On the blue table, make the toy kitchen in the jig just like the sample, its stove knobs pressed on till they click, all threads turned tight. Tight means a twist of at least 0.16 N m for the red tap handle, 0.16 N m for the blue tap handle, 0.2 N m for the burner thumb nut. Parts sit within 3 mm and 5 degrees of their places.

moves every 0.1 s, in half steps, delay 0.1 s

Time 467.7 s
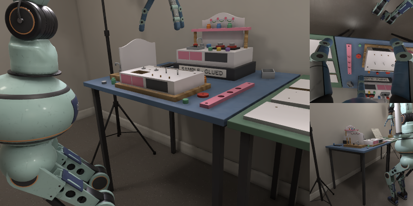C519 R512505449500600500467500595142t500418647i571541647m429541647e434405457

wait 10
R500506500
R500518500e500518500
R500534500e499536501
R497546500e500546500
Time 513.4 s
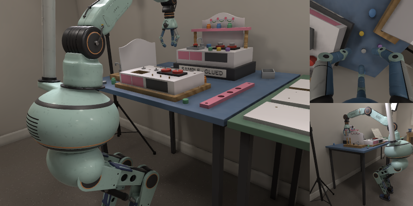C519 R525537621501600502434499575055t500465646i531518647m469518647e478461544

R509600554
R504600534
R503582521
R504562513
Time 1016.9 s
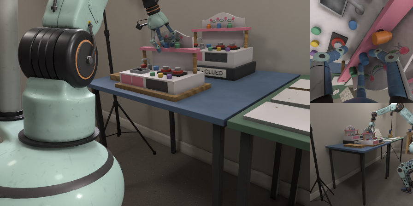C519 R513528530528595516567469568051t500455647i524514647m476514647e477448437

hold
R500498500
R499490499
R497480497
R496474498
R496472498
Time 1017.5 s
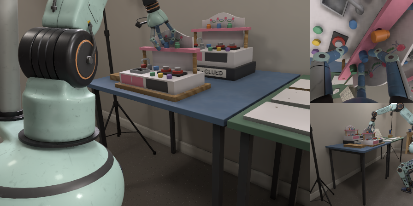C519 R513525530528595516567469568051t500455647i524514647m476514647e476448437

R494472497
R493474495500498500500
R489478499504492499500
R483484505508486500500
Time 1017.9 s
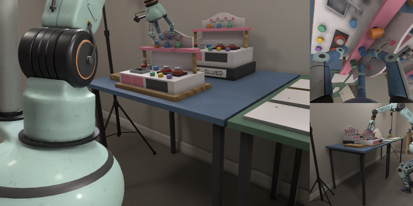C519 R511519529528595517566468569051t500455647i524514647m476514647e475446435

R480492510510482499500
R478498512511478498500
R478502512514478498500
R480502510514478498500
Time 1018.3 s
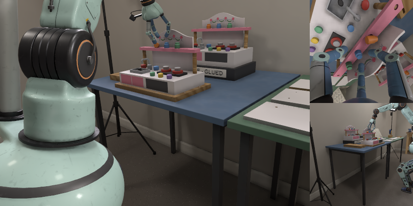C519 R507518532526592528555462574051t500455647i524514647m476514647e474442431

R480502510513478496500
R478504512514480495500
R480510513514482495500
R485516513510484496500
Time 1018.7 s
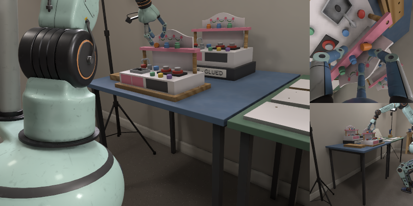C519 R502518535523588542542452577051t500455647i524514647m476514647e473439426

R494518511506490497500
R501518507
R501510504
hold
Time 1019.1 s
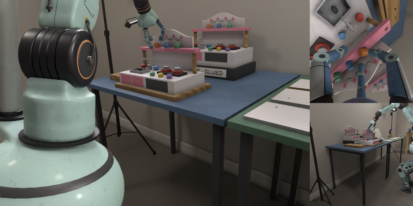C519 R501522537522586546536449578051t500455647i524514647m476514647e473439427

R500500500
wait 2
R500502500
R501504501500498500500
R501508501501494499500
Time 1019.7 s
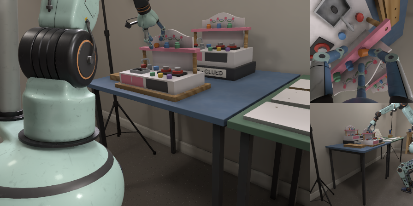C519 R501522537522586546536449578051t500455647i524514647m476514647e473439427

R503510503503494500500
R503508503503496500500
R501510504501496499500
R501510504501496499500
